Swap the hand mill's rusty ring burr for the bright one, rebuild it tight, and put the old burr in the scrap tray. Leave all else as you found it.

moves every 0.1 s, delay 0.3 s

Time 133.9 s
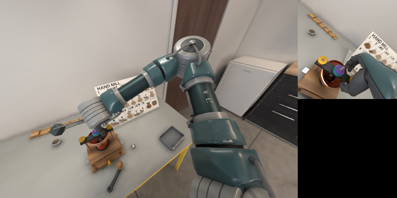C537 R449601314500600500445500584038t515520624i524573625m506573626r490540562l479540555e534523324

R508498527
R533499529l500500502
R538499509
R523500488t494507500r500500501e516496499
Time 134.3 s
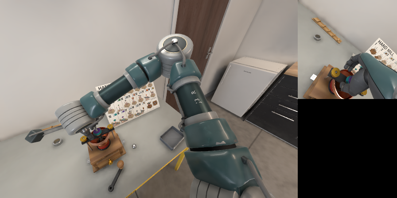C537 R438601313501600500445500584038t515520624i524573625m506574626r490540565l479539558e523522323

R492500470e479492495
R466500469t500501500e455493492
R461500487
R476500508i500496500
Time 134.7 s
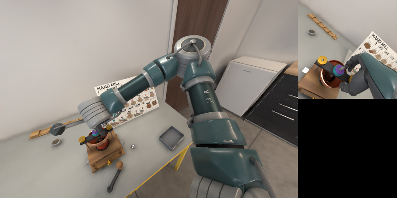C537 R448601313500600500445500584038t515520624i524574625m506574626r490540566l478539560e534523324

R508498527i500499500
R533499529
R537499509
R523500488t493507499
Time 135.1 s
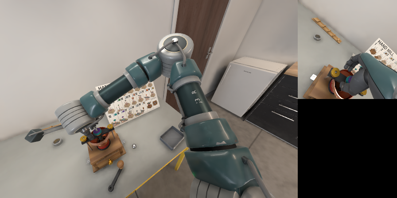C537 R438601313501600500445500584038t515521624i524573626m506574626r490540566l478539560e523522323

R492500470e479493495
R466500469t500501500e455492492
R461499486
R476499508
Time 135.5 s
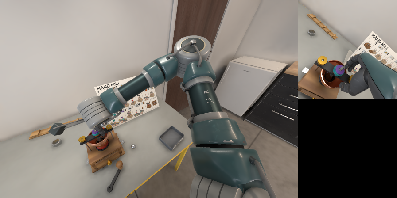C537 R448600314500600500446500584038t515520624i524573626m506574626r490540566l478539560e534523324

R508499527
R533499529
R537499509t498500500
R523500488t493507499
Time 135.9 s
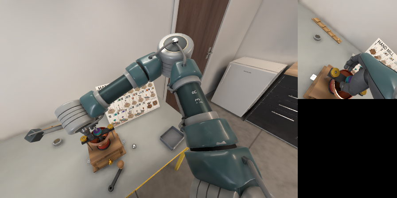C537 R438600313501600500445500584038t515521624i524573626m506574626r490540566l478539560e523522323

R492501470e479493495
R466500469t500501500e455492492
R461499486
R476499508
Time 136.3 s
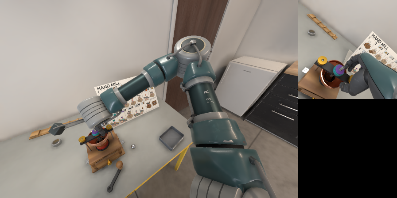C537 R448600315500600500446500584039t515520624i524573626m506574626r490540566l478539560e534523324

R508499527
R533499529
R537499509
R523500488t493507499
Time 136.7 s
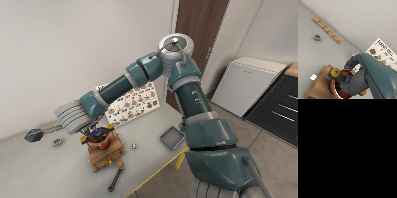C537 R438600313501600500445500584038t515521624i524573626m506574626r490540566l478539560e523522323

R491500470t498503500e479492495
R466500469t500501500e455492492
R461499486e462497494
R476500508
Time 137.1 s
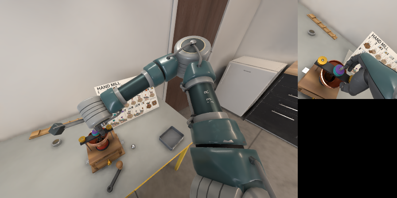C537 R448600314500600500446500584038t515520624i524573626m506574626r490540566l478539560e534523324

R508499527
R533499529
R537499509
R524499488t493507499
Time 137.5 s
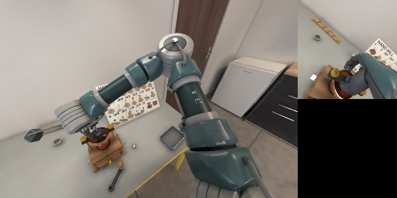C537 R438600311501600500445500584038t515521624i524573626m506574626r490540566l478539560e523521323

R492500470e480493495
R466499469e455492492
R461500486t501500500e462498494
R476500508t501499500e486504500
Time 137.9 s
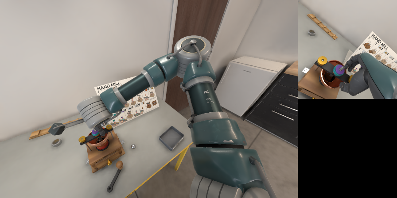C537 R449600313500600500446500584038t515520624i524573626m506574626r490540566l478539560e534523324

R508499527e521507506
R532499529e543506508
R537499509
R523500488t493507500
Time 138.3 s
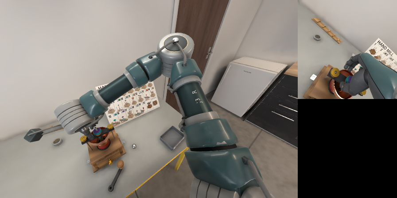C537 R438600313501600500445500584038t515520624i524573626m506574626r490540566l478539560e523521323

R492500470
R466500469t499501500
R461500486
R476500508t501500500
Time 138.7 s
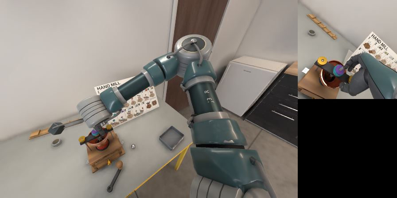C537 R448600314500600500446500584039t515520625i524573626m506574626r490540566l478539560e534522324

R508498527e521504505
R533499529e543503507
R537499509
R523500488t493507499
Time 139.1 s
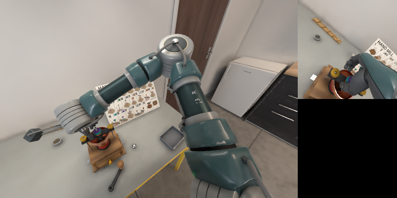C537 R438600313501600500445500584038t515520625i524573626m506574626r490540566l478539560e523522323

R492500470
R466499468
R461500486t501500500
R476500508t501499500
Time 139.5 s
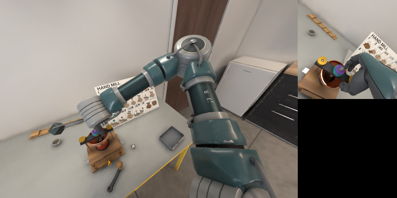C537 R448600314500600500446500584038t515520625i524573626m506574626r490540566l478539560e534523324

R508499527e522504505
R533499529e543503506
R537499509
R526499490t493507500
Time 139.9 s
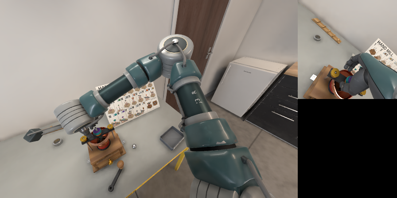C537 R438600312501600500445500584038t515520624i524573626m506574626r490540566l478539560e523522323

R511500483t498503500
hold
hold
R500500498
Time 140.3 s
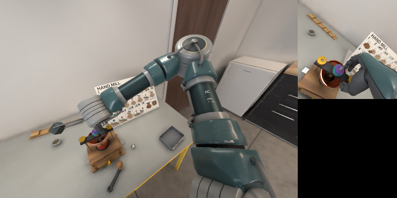C537 R449600314500600500445500584038t515520625i524573626m506574626r490540566l478539560e535522324

hold
R489500491
R470500479
R460500480
R466500498i501493499
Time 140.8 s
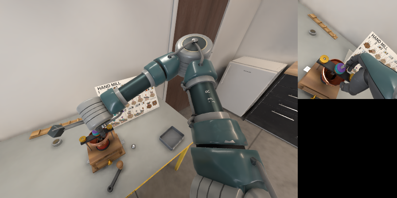C537 R450600313500600500446500584038t515521625i524574626m506574626r490540566l478539560e535522324

R491499519i500498500m500496499
R523499531e536504507
R538499520i500501500
R534499499
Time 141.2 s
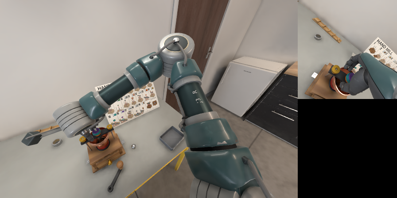C537 R439600308501600500446500584039t515521625i524574626m506575626r490540566l478539560e522522322

R508500478t496506499
R477500467t499502500
R462500477
R466500498t501500500i500494500
